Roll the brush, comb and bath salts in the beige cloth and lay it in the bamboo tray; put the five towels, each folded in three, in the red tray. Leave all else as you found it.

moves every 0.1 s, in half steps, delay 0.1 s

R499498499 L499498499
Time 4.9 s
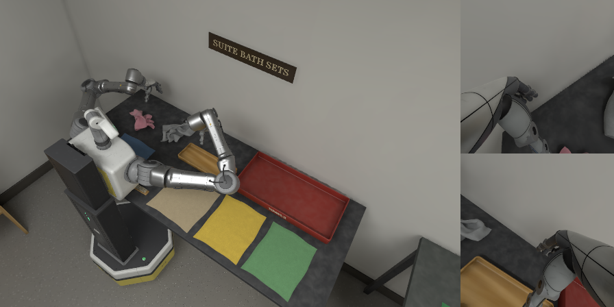C550 R479806535500600500555500584104t509490633i525612635m507613635r489613631e506782441 L389816625500600500445500416104t509510633i525388635m506387635r489387631e296804620

B497500500
B488500500
B475500500
L493494493 B463500500
B452500501
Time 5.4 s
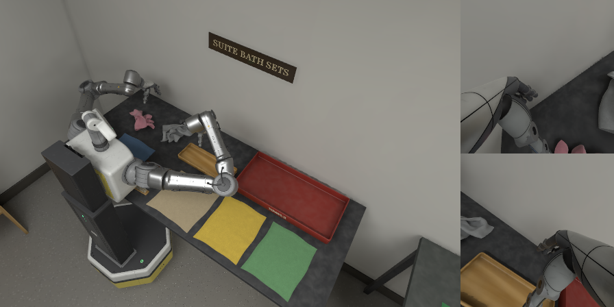C550 R476807529500600500555501584104t509490633i525612635m507613635r489613631e503782437 L386816620499600500445499416104t509510633i525388635m506387635r489387631e294804616

B444500501
B438500500
B435500500
B433500501
B434500501
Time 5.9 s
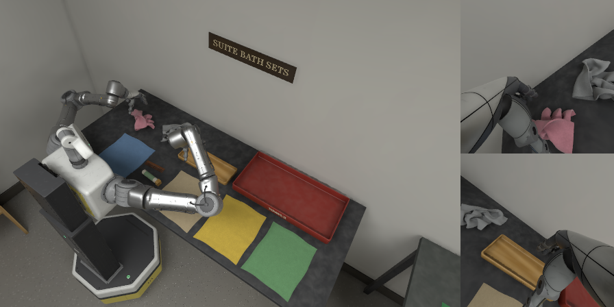C550 R458806503500600500555500584104t509490633i525612635m507613635r489613631e487782412 L368816593500600500445500416104t509510633i525388635m506387635r489387631e277804591

B438500500
B446500500
B455500501
B465500501
B477500500
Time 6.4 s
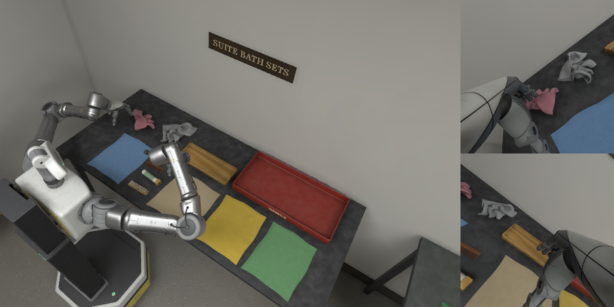C550 R442806479500600500555500584104t509490633i525612635m507613635r489613631e471782388 L352816569500600500446500416104t509510633i525388635m506387635r489387631e261804566

B489499500
B496495500
B497486500
B495475501
B492464502
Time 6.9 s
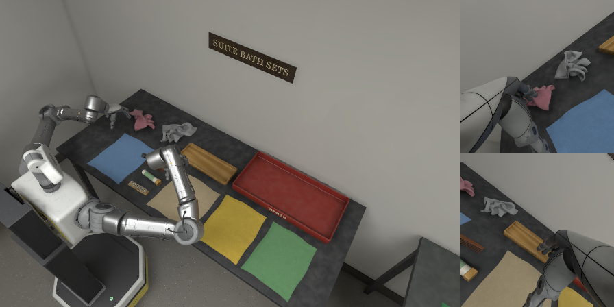C550 R442806474500600499555500584104t509490633i525612635m507613635r489613631e469782381 L352817564500600499446499416104t509510633i525388635m506387635r489387631e259804559

B490454502
B488446502
B486440502
B485436502
B485434502
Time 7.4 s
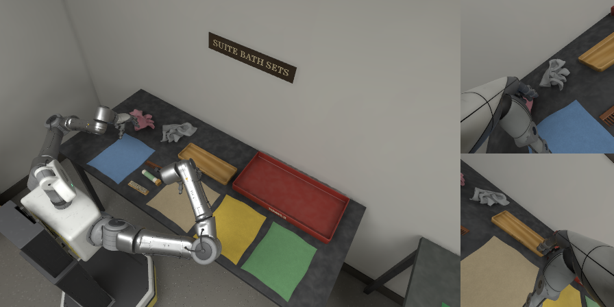C550 R461806455500600500554500584104t509490633i525612635m507613635r489613631e487782364 L370816544500600500446500416104t509510633i525388635m506387635r489387631e275804540

B485433503
B485434503
B485438502
B486443502
B489451502
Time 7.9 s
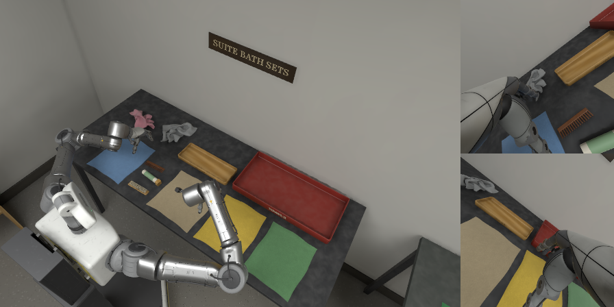C550 R487806428500600500553500585104t509490633i525612635m507613635r489613631e516782336 L396816517499600500447500415104t509510633i525388635m506387635r489387631e303804510

B491460502
B493470501
B495480500
hold
hold
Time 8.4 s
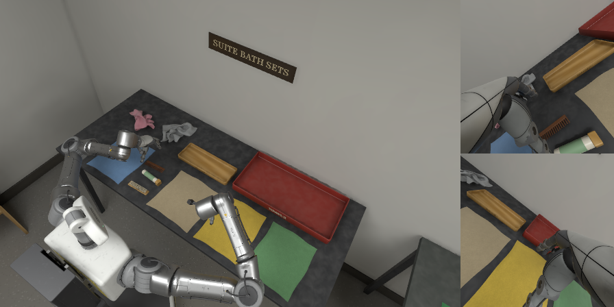C550 R497806419500600500553500585104t509490633i525612635m507613635r489613631e526782327 L405816507499600500447500415104t509510633i525388635m506387635r489387631e312804500

hold
hold
hold
hold
hold
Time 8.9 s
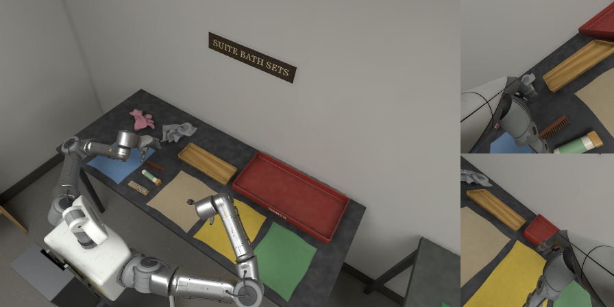C550 R497806419500600500553500585104t509490633i525612635m507613635r489613631e526782326 L405816507500600500447500415104t509510633i525388635m506387635r489387631e312804500

hold
hold
R499490499e502494504 L499490499e503494500
R499476499e502482504 L499476499e503480500
R497462497e500466503 L499462499e500466500
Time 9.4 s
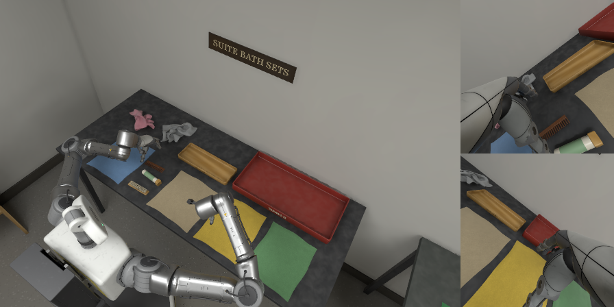C550 R497804419500600500553500585104t509490633i525612635m507613635r489613631e526780326 L405814507500600500447500415104t509510633i525388635m506387635r489387631e312802500

R497452497e500460506 L497452497e501458501
R499446499e502460507 L497446497e504454501
R499452499e502462507 L499452499e503458500
R499454499e502460504 L499454499e503458500
R499456499e502460504 L499456499e501460501
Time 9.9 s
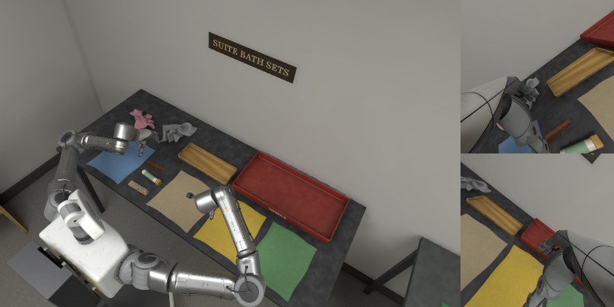C550 R497793419500600500553500585104t509490633i525612635m507613635r489613631e526771327 L405802507500600500447500415104t509510633i525388635m506387635r489387631e313793500

R499458499e502462504 L497458500e500460500
R497458500e502460504 L497458500e500460500
R496460499e502460504 L499460499e500462500
R497456497e502460504 L497456497e503460500
R499456499e501458501 L497456497e500458500
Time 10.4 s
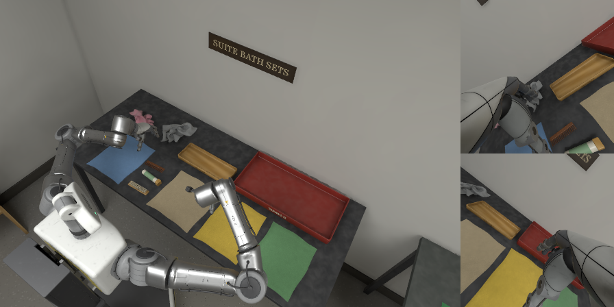C550 R497782419500600500553500585104t509490633i525612635m507613635r489613631e526760327 L405792507500600500447500415104t509510633i525388635m506387635r489387631e313782500

R499466499e500462500 L499466499e499464499
R499480499e501478501 L499482499e500480500
hold
hold
hold
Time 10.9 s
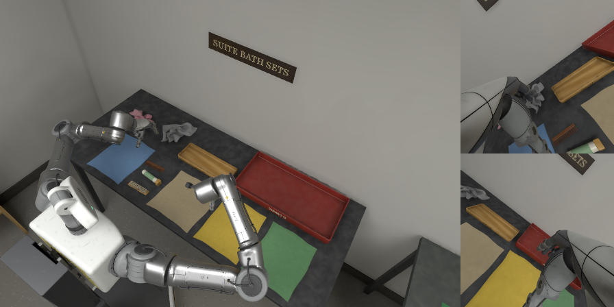C550 R497776419500600500553500585104t509490633i525612635m507613635r489613631e526752326 L405786507500600500447500415104t509510633i525388635m506387635r489387631e312774500

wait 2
R497498497
Lr499511501
Lr499545493
Li501500500r500563468
Lr501554444
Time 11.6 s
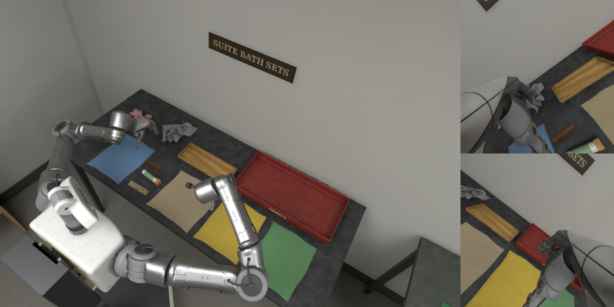C550 R497776419500600500553500585104t509490633i525612635m507613635r489613631e526752326 L405786507500600500447500415104t509510633i525388635m506387635r487418629e312774500

Lr502525450
hold
Lr500500492
Lt500498501i500501500r500499497
L497504500t501494501i500504501m500504500
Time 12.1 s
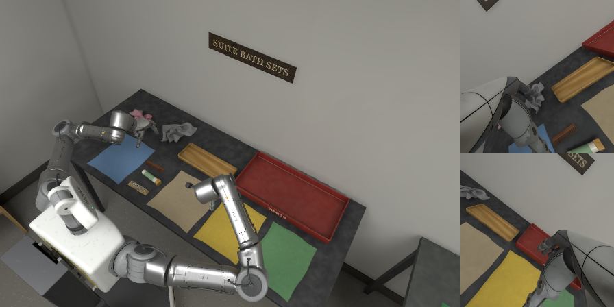C550 R497776419500600500553500585104t509490633i525612635m507613635r489613631e526752326 L405786507500600500447500415104t509510633i526388635m506387635r489457573e312774500

L496512502t501491501i500507501m500507500e489498497
L496530504t502490500i500510500m500510500e482494496
L496550510500498500500t501493500i500511500m500511500e480508495
L496570513i500509499m500511500e477532492
L496580516501498499500t501498499i500509500m500511500
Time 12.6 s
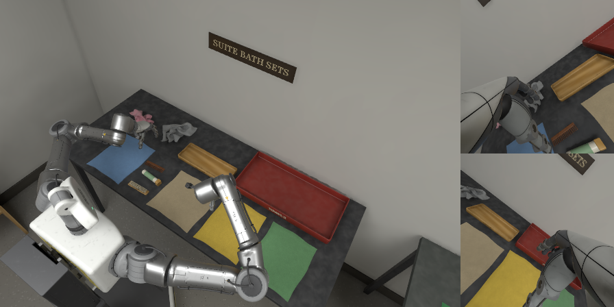C550 R497776419500600500553500585104t509490633i525612635m507613635r489613631e526752326 L405794509499600500448499415081t511498635i526401636m506400635r489456571e308776499

L493588516501496499500t501494500i500510500m500511500
L493590516t501491500i500505500m500505500
L493590516500498500500t502490500i500505500m500505500
L495590514501498499500t500499500i500501500m500501500e491566480
L495590514501496499500t500491500i499508500m500508499r500500499e492568479
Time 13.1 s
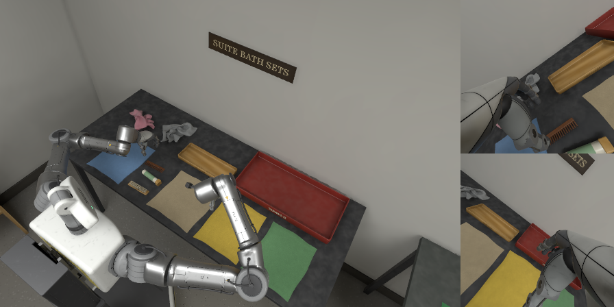C550 R497776419500600500553500585104t509490633i525612635m507613635r489613631e526752326 L404815513499600500450499414063t512490634i526411635m506411635r489456571e304787496

L495590517t500499500i500502500m500501500r500501500
L495580514500498500500t501496500i500501500m500501500
L495566511501498499500
L496548507501498499500
L499530504t500499500
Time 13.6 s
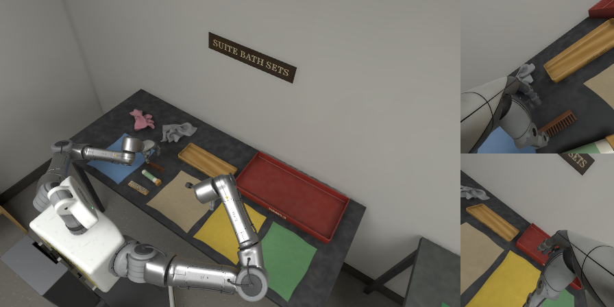C550 R497776419500600500553500585104t509490633i525612635m507613635r489613631e526752326 L403837517500600500452500412054t513485634i525415636m506414635r489457571e302801491

L497512503
L497504500
hold
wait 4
L499496499
hold
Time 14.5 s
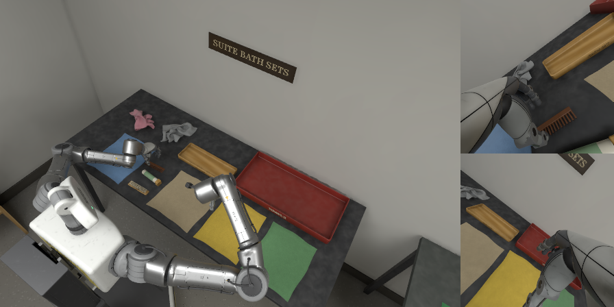C550 R497776419500600500553500585104t509490633i525612635m507613635r489613631e526752326 L403842518500600500452500412054t513484634i525415636m506414635r489457571e302804489

hold
hold
L499504499
L497510497
L498522496501500499500
L500528497
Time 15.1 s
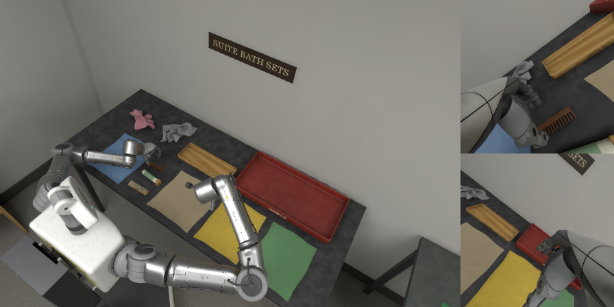C550 R497776419500600500553500585104t509490633i525612635m507613635r489613631e526752326 L403842518500600500452500412054t513484634i525415636m506414635r489457571e302804489

L499534499501498499500
L499534499503498497500
L500534497
L499530499503500500500
L499524499503500500500e498508496
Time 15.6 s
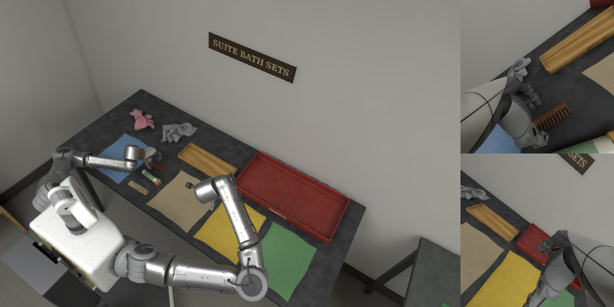C550 R497776419500600500553500585104t509490633i525612635m507613635r489613631e526752326 L403851517502600502453502412054t513484634i525415636m506414635r489457571e301810486

L499514499
L499506499
hold
hold
hold
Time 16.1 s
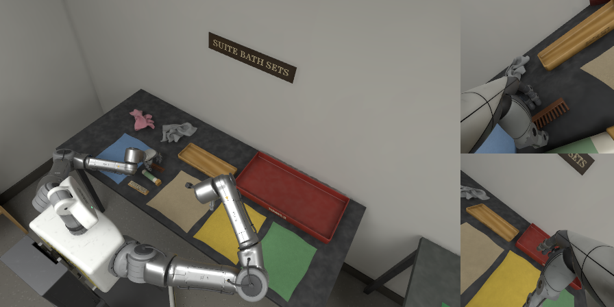C550 R497776419500600500553500585104t509490633i525612635m507613635r489613631e526752326 L403855517501600503453503412054t513484634i525415636m506414635r489457571e301811486

Lt501497500i500504500m500503500
Lt501495500i500505500m500505500
Li500505500
Li500505500m500505500
Lt501495500i500505500m500505500
Li500505500m500505500
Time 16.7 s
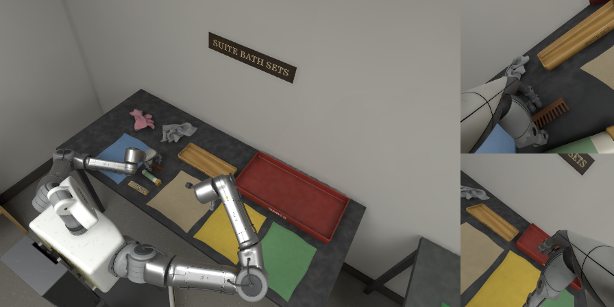C550 R497776419500600500553500585104t509490633i525612635m507613635r489613631e526752326 L403855517501600503453503412045t513482634i525421636m506421635r489457571e301811486

Lt501495500i500505500m500505500
Lt501494500i500506500m500505500
Li500506500m500505500
Lt501494500i500506500m501505500
Lt501493500i500506500m501505500
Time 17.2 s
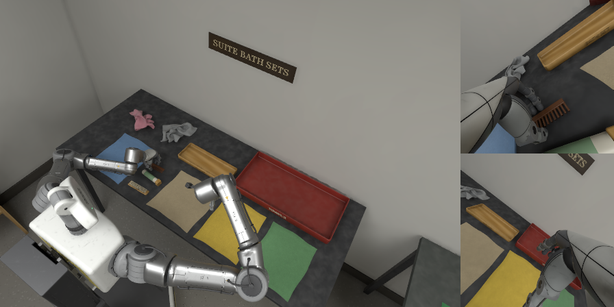C550 R497776419500600500553500585104t509490633i525612635m507613635r489613631e526752326 L403855517501600503453503412032t514478635i525431636m507429635r489457571e301811486

Lt501493500i500506500m500505500
Lt501497499i500501499m500505500
L499502499t501495499i500503499m500501500
Lt501490498i499504499m500502499r500499499
Lt501487498i499505499r500499497
Lt501488498m499503498
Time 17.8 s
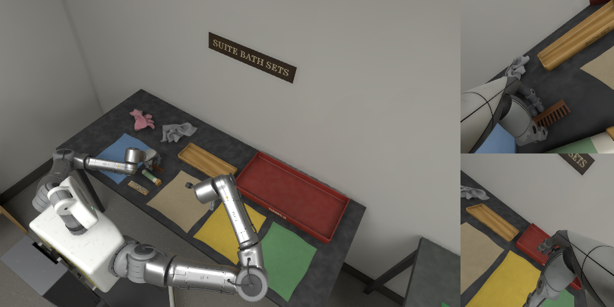C550 R497776419500600500553500585104t509490633i525612635m507613635r489613631e526752326 L403855517501600503453503412027t514476634i526434636m507433635r489456571e301811486

Lt501489498r500500497
Lt501490498r500500497
hold
Lt501490498i499505498r500499498
L499498499
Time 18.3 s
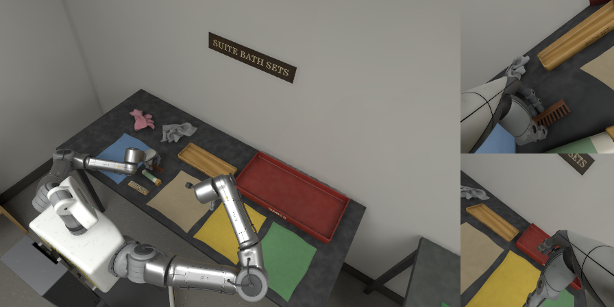C550 R497776419500600500553500585104t509490633i525612635m507613635r489613631e526752326 L403855517502600503453503412026t514475634i525434636m506433634r489456566e301811486

L499494499t500490499m500502500r500499499
L500488497t500490499i500505499
L501480496t500493499
L501474496t500494499i500503500m500503499r500500499
L501470496t500493498i499503499r500500498
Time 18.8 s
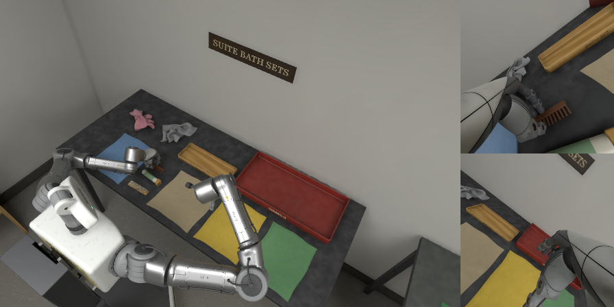C550 R497776419500600500553500585104t509490633i525612635m507613635r489613631e526752326 L404851517502600503453503412016t516468634i525438635m506434635r489455565e301809487

L501470496t500492498i499504499m500504498r500499497
L501470496t500492498
L501476496t500492498m500505498r500499498
L500482497t500492498
L500490497t500492498r500500499
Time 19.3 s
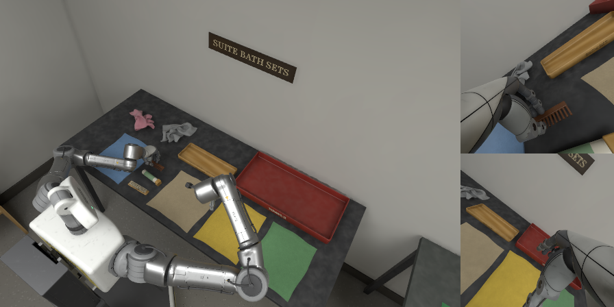C550 R497776419500600500553500585104t509490633i525612635m507613635r489613631e526752326 L404845516501600503453503412015t516468634i525438635m507434635r489454561e302807488

Lt500492498
Lt500492498r500500499
L499498499t500492498
Lt500492497
L501498499t500492498
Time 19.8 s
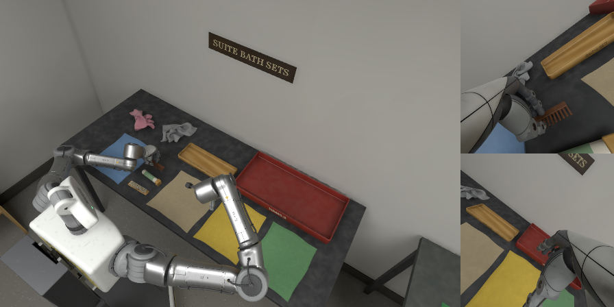C550 R497776419500600500553500585104t509490633i525612635m507613635r489613631e526752326 L404844516501600503453503412013t516467634i524441634m507434635r489454560e303807488

L507498493
L514496488
L517496485
L524496481
L531496477500502500500
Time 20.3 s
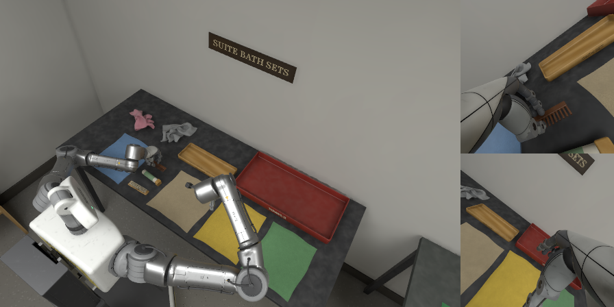C550 R497776419500600500553500585104t509490633i525612635m507613635r489613631e526752326 L408844514501600503453503412013t516467634i524442634m507433635r489454560e305808489

L539496471
L544498465e551510507
L551496461
L556498456500502500500
L558498453
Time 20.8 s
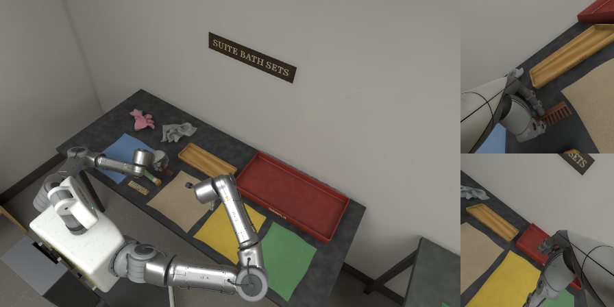C550 R497776419500600500553500585104t509490633i525612635m507613635r489613631e526752326 L420843505501600503452503412013t516467634i524442634m507433635r489454560e317811490

L558500448500502500500
L557500441e571516493
L556502432500502500500e570516490
L554504429500502497500e570516487
L551506430499504499500
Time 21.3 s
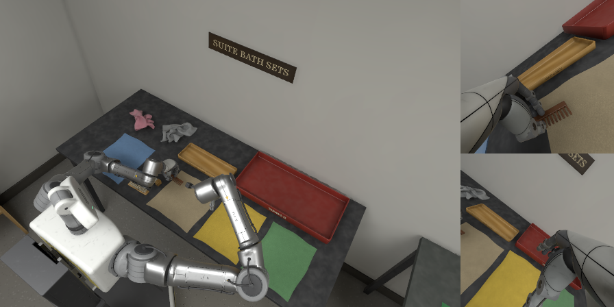C550 R497776419500600500553500585104t509490633i525612635m507613635r489613631e526752326 L437844488502600503451504413013t516467634i524442634m507433635r489454560e340816488

L544506434
L538506440500502500500
L533510443
L530510448
L524514454
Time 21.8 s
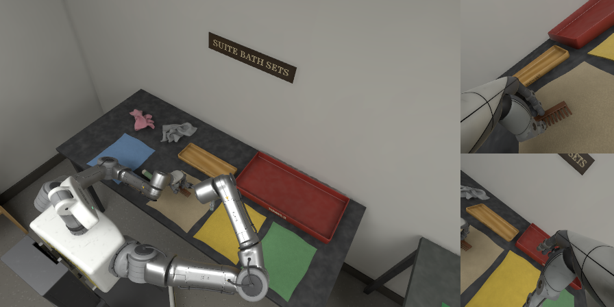C550 R497776419500600500553500585104t509490633i525612635m507613635r489613631e526752326 L447847474502600503449503414013t516467634i524442634m507433635r489454560e352820484

L518518461500502500500
L512518473e515506490
L505514486
L500510494
L497510497
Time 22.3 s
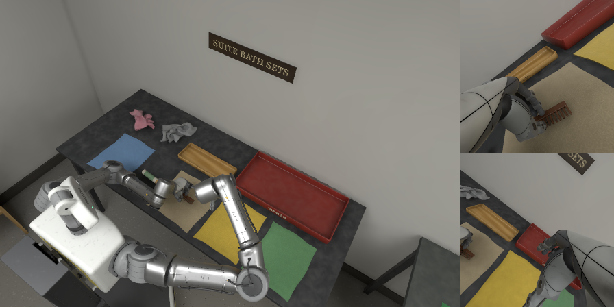C550 R497776419500600500553500585104t509490633i525612635m507613635r489613631e526752326 L451851467502600503449503414013t516467634i524442634m507433635r489454560e358823479

L497508500
L497506500
L497504500
hold
L497500500
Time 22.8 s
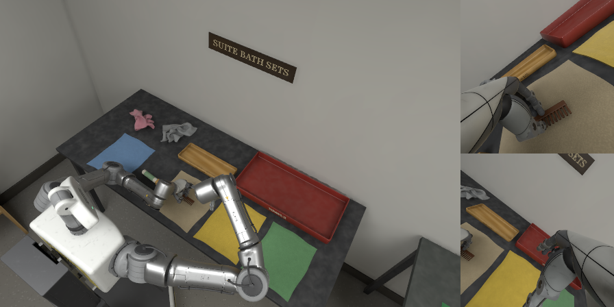C550 R497776419500600500553500585104t509490633i525612635m507613635r489613631e526752326 L451853467502600503448503414013t516466634i524442634m507433635r489454560e358824479

hold
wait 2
Lt500495498i500498500m500503498r500500501
Lt499504500i501488502m500495500r500502505
Lt497514500i501477502m500485500r501503507
Lt497518501i501477501m500482500r500501506
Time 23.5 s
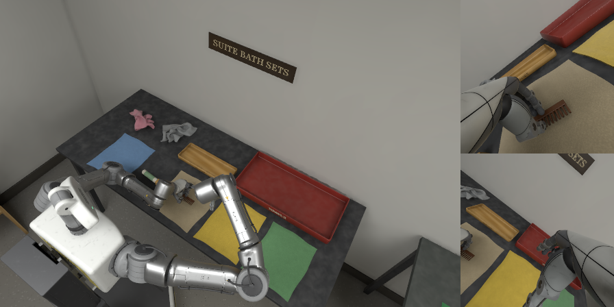C550 R497776419500600500553500585104t509490633i525612635m507613635r489613631e526752326 L451853467502600503448503414015t516466633i525438634m507432635r489454562e357824479

Li500484500r500501506
Li500493500m500494500r500500505
Li500498500
hold
hold
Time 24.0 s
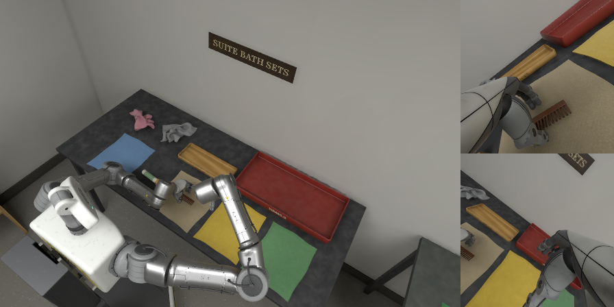C550 R497776419500600500553500585104t509490633i525612635m507613635r489613631e526752326 L451853467502600503448503414054t513484634i525415636m507414635r489456571e357824479

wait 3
L497494500
L497488500
L497482500
L496478502
L493474502
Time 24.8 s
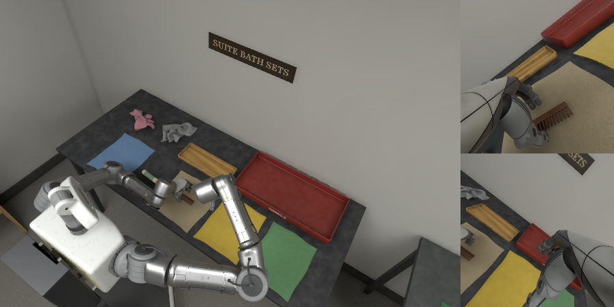C550 R497776419500600500553500585104t509490633i525612635m507613635r489613631e526752326 L451851467502600503448503414054t513484634i525415636m507414635r489456572e358823479

L489470503
L479466510
L465464519500502500500e472480523
L441464535500504500500e444478532
L419466547500504500500e419480533
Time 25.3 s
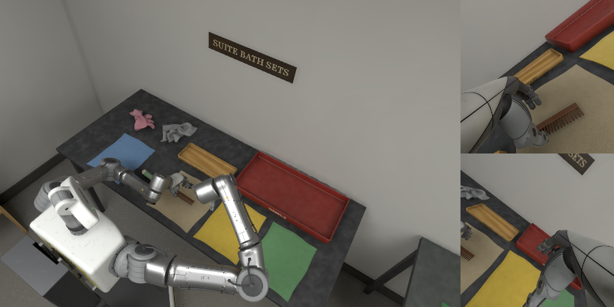C550 R497776419500600500553500585104t509490633i525612635m507613635r489613631e526752326 L445843470502600503448503415054t513484634i525415636m507414635r489456572e355821482

L408474553500504500500e400482529
L408482553500504500500e393480522
L408492553500504500500e387480514
L408502553500504500500e381480506
L408508553500504500500e381478497
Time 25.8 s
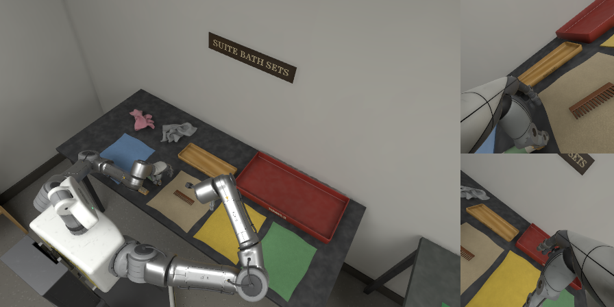C550 R497776419500600500553500585104t509490633i525612635m507613635r489613631e526752326 L420838486503600503444504417054t513484634i525415636m507414635r489456572e322815489

L413512550499504501500e387474491
L430514541499504501500
L448516531500504500500
L468520519
L483522509
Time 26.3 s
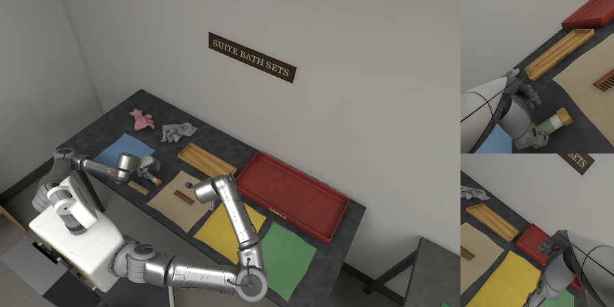C550 R497776419500600500553500585104t509490633i525612635m507613635r489613631e526752326 L404842495502600502441503419054t513484634i525415636m507414635r489456572e302810486

L490526504
L494530503
L494528503
L496524499
L496522499
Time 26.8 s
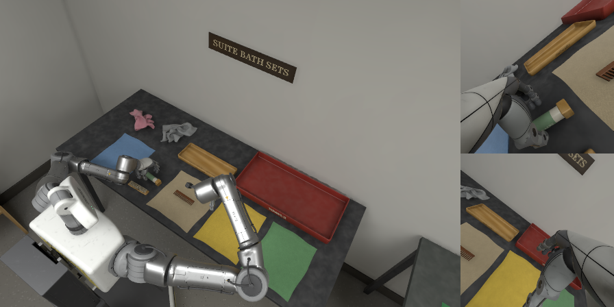C550 R497776419500600500553500585104t509490633i525612635m507613635r489613631e526752326 L402849496502600502441503419054t513484634i525415636m507414635r489456572e298813483

L497518500
L499512499
L499508499
L499504499
hold
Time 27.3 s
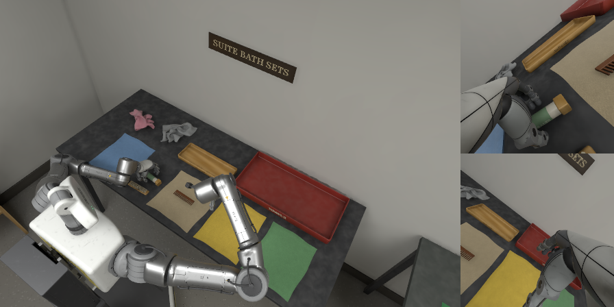C550 R497776419500600500553500585104t509490633i525612635m507613635r489613631e526752326 L402853496502600502441503419054t513484634i525415636m507414635r489456572e297815482

hold
Lt500497500i500502500m500502500
Lt501494500i500505500m500505500
Li500505500
Lt501495500i500505500m500505500
Lt501496500i500505500m500505500
Lt501496500i500505500m500505500
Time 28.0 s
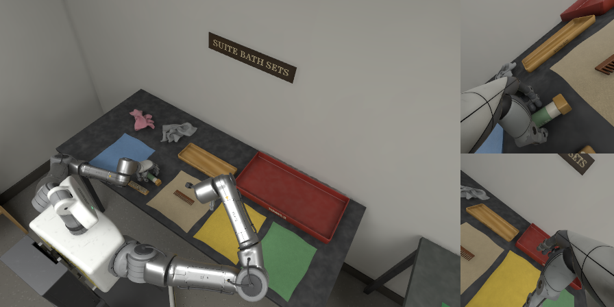C550 R497776419500600500553500585104t509490633i525612635m507613635r489613631e526752326 L402853496502600502441503419043t514478634i525420636m507420635r489456572e297815482

Lt501496500i500505500m500505500
Lt501496500i500505500m500505500
Lt501496500i500505500m500505500
Lt501496500i500505500m500505500
Lt501496500i500506500m500505500
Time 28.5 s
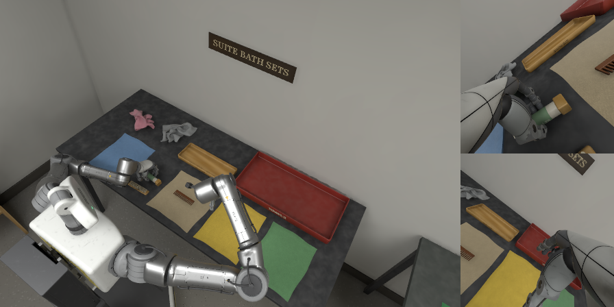C550 R497776419500600500553500585104t509490633i525612635m507613635r489613631e526752326 L402853496502600502441503419027t515472634i525429636m507428635r489456572e297815482

Lt500501500i500506500m500502500
Lt500496499i500502499m500501499
Lt501490497i499503498m500503498r500500497
Lt502483496i499504498m500505498
Lt501485496i499506498r500500497
